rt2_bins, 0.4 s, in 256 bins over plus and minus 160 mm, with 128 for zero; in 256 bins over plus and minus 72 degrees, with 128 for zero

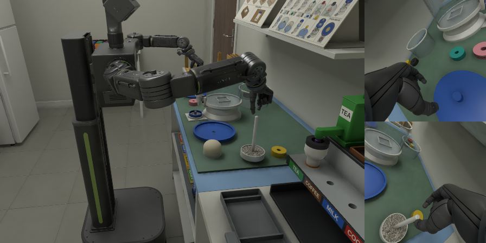R 552 -370 211, 0 0 -100, 76 65 0, 16, tips 13 19 105, 13 60 105, 5 37 63, -8 34 56, -18 33 50. L 478 384 132, 0 1 -100, -85 53 0, 30, tips 13 -10 104, 13 -69 105, 5 -36 62, -9 -34 55, -18 -33 50. Base. Camera 173 -1239 603, 12 89 -43, 99 -13 -1

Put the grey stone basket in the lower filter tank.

0 128 128 128 128 128 128 202 128 128 128 128 128 128 128 128 128 128 128 128 128 128 128 128 128 128 128 128 128 161 128 128 128 128 128 128 128 128 128 128 128 128 128 128 128 128 128 128
